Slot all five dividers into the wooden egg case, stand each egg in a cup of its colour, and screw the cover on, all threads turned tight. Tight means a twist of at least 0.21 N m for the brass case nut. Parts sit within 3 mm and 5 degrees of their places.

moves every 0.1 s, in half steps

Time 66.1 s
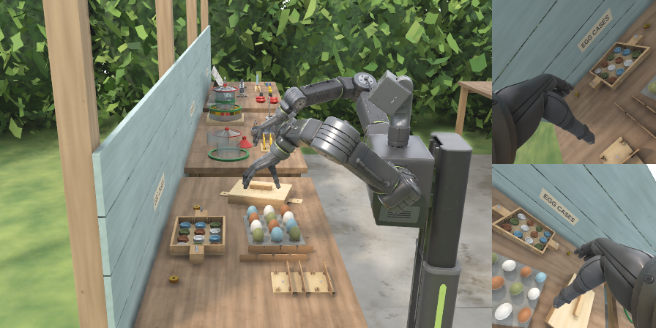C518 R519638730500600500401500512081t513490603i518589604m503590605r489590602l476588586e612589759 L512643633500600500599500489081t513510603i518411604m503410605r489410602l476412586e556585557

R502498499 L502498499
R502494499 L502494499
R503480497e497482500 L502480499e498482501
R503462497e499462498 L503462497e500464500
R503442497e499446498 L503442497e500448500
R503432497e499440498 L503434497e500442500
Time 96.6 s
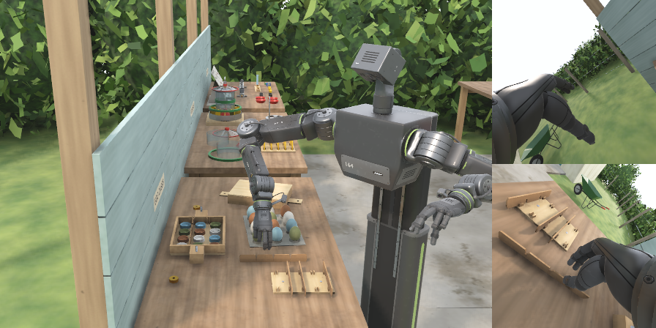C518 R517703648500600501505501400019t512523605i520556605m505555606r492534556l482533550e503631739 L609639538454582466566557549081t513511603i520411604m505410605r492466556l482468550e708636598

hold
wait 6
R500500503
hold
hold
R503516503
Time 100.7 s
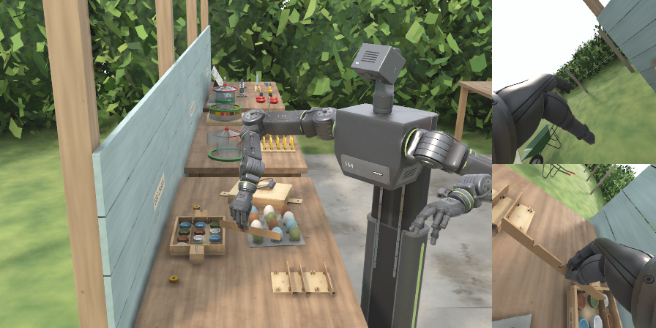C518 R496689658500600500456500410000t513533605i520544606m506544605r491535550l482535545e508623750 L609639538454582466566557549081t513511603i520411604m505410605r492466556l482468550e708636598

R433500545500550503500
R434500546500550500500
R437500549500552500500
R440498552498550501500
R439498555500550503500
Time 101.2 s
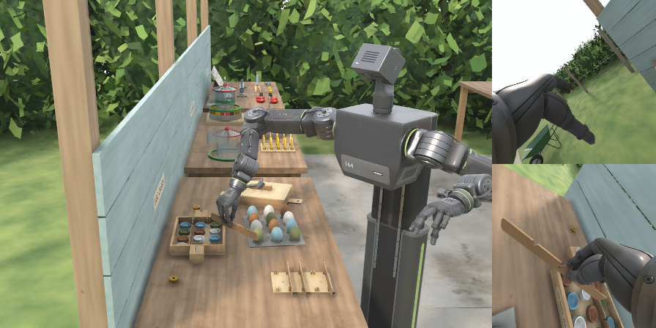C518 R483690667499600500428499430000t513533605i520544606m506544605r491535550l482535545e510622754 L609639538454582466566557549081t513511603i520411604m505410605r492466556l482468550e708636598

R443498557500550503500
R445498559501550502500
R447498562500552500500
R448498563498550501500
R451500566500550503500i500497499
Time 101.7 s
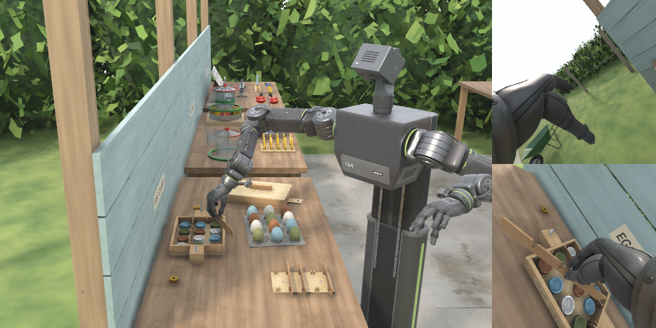C518 R472689678499600499409499458000t513533605i520544606m506544605r491535550l482535545e512620757 L609639538454582466566557549081t513511603i520411604m505410605r492466556l482468550e708635598

R452500568500550503500
R455506568500550503500
R458522568500548500500
R461542563500544500500
R473556546500532500500
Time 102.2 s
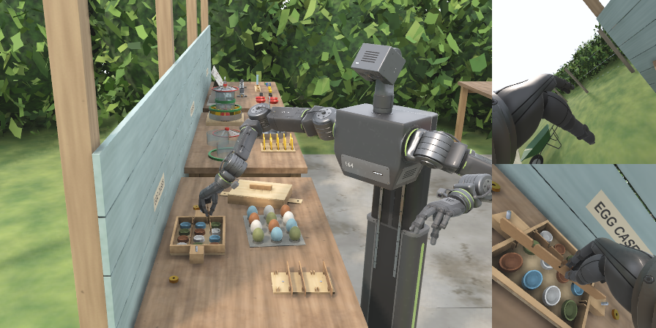C518 R464694691498600500401498489000t513533605i521544606m506544605r491535550l482535545e513619759 L609639538454582466566557549081t513511603i520411604m505410605r492466556l482468550e708636598

R484560528
R496544514
R499524506501504502500
hold
hold
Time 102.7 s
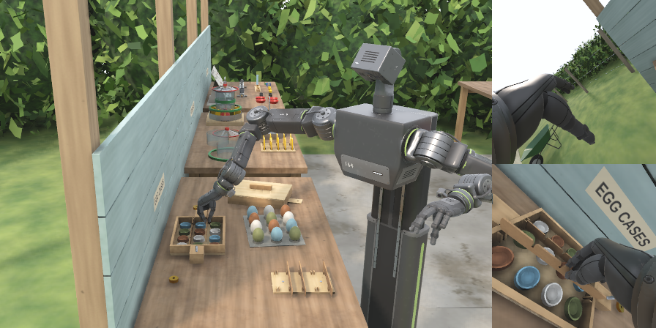C518 R462700694498600500400498495000t513533605i521544606m506544605r491535550l482535545e512622757 L609639538454582466566557549081t513511603i520411604m505410605r492466556l482468550e708635598

hold
R501508502496500501500
R503518503
R503524503496502501500
R504526502
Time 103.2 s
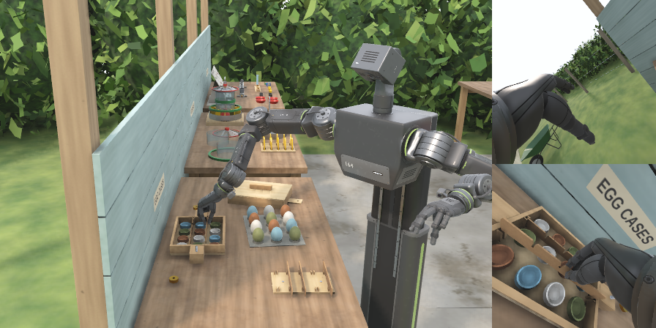C518 R462703694497600499400497496000t513533605i521544606m506544605r491535550l482535545e512623757 L609639538454582466566557549081t513511603i520411604m505410605r492466556l482468550e708636598

R503526500e491508486
R501530502e491508486
R501530502e491508486
R501532502
hold
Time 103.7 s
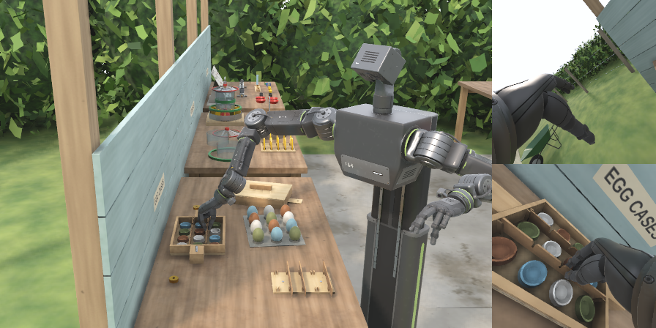C518 R462709694497600498400497496000t513533605i521544606m506544605r491535550l482535545e511624755 L609639538454582466566557549081t513511603i520411604m505410605r492466556l482468550e708636598

R501512502
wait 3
Rt501504499i499499500m500498499
R501498502t500499500i500499500m500499500
R501496502i500501500m500501500
Rt500498500i500502500m500502500
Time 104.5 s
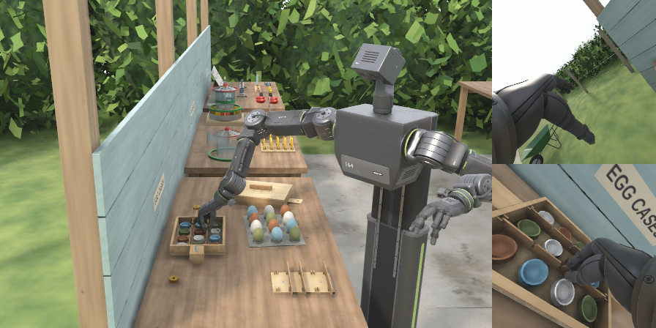C518 R462710694497600498400497496002t513531605i521545606m506545606r491535550l482535545e511625754 L609639538454582466566557549081t513511603i520411604m505410605r492466556l482468550e708636598

R501494502t500498500i500503500m500503500
R501490502t500497500i500503500m500503500
R501470502t500494500i500508500m500507500r500500502l500500501
R504446499500498500500t500496500i499506500r500498503
R512422493500490500500l501498503
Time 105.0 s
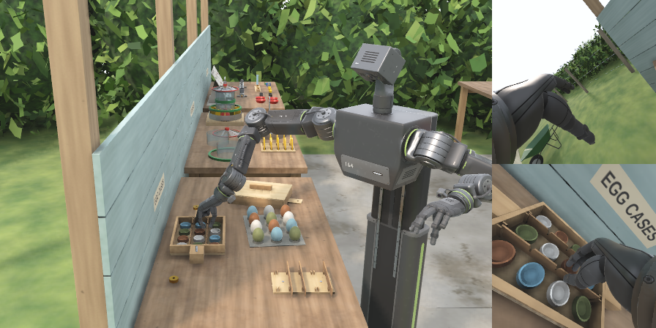C518 R463705693497600498400497496014t513526605i520553606m506553605r491534552l481534546e511623755 L609639538454582466566557549081t513511603i520411604m505410605r492466556l482468550e708636598

R526414481500478500500i499501500r500499503
R540426473501466502500i500500499l501499502
R550448464501456502500
R557470459501452502500r500500501l500500502
R560484456500448500500r500500501
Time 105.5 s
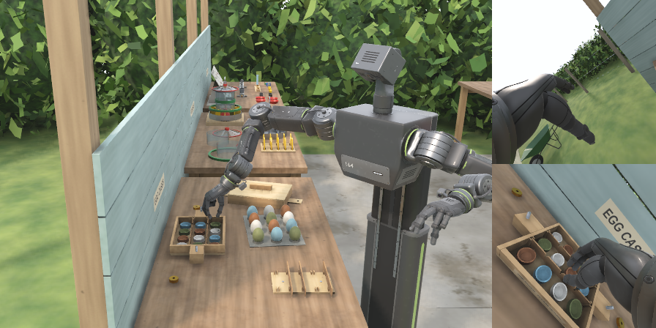C518 R471693687497600498404497471015t513525605i520553605m506554606r491533555l482533549e515619760 L609639538454582466566557549081t513511603i520411604m505410605r492466556l482468550e708636598

R561494455502448499500
R561496455502448499500i500501500
R561498455500448500500
R561498455500446500500
R561500455500446500500
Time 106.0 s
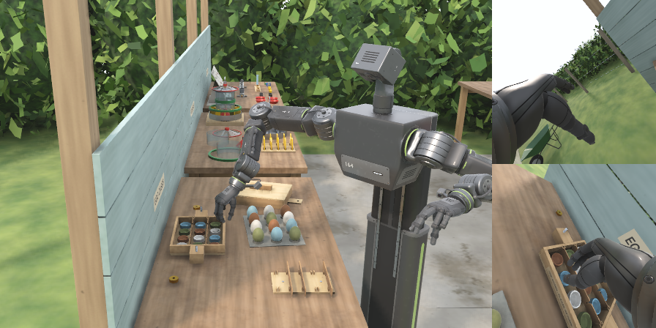C518 R482693678497600499420497440016t513525605i520554605m506554606r491533555l482533550e515619761 L609639538454582466566557549081t513511603i520411604m505410605r492466556l482468550e708636598

R563500453502446499500t500499499
R561500455502448499500
R561498455500448500500
R561498455500448500500
R561498455500448500500
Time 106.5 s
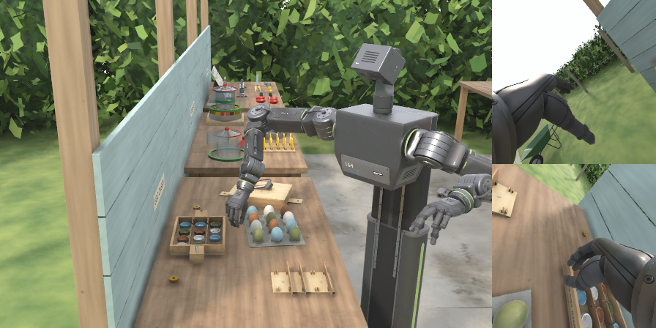C518 R494693669498600499447498416017t513525604i520554605m506554606r491533555l482533550e513620759 L609639538454582466566557549081t513511603i520411604m505410605r492466556l482468550e708636598

R561498455500446500500
R561500455500446500500
R561500455502448499500
R561500455502448499500e475506464
R561498455502448499500e475510461
